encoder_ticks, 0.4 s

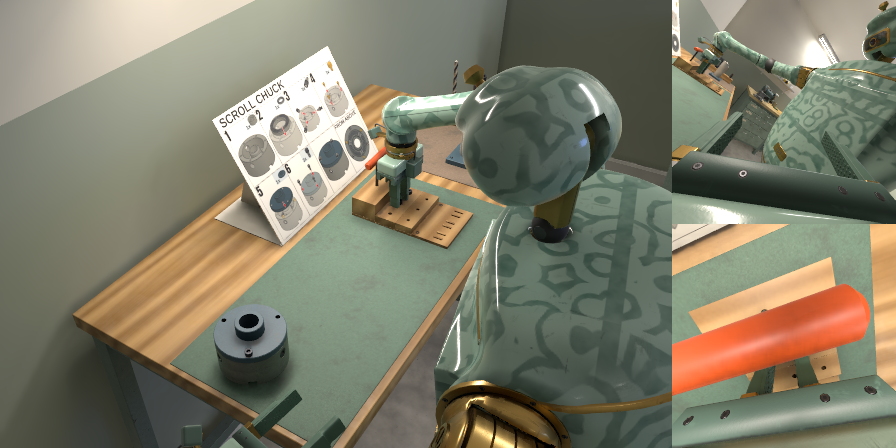R joints 62 80 -72 82 112 -87 -138, 405 -569 36, -1 -1 -100, -27 -96 1, 25. L joints 24 48 -41 106 -57 91 -94, 301 109 175, -41 -89 21, -75 46 47, 110. Torso joints 343. Base. Camera 51 568 897, 32 -72 -62, -92 -39 -2
2748,2963,1229,2981,3322,1054,481,25,2324,2589,1582,3259,1401,3086,982,110,343,0,0,2048

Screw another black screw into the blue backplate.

2744,2966,1230,2983,3320,1065,474,0,2324,2589,1581,3259,1401,3086,982,110,343,0,0,2048
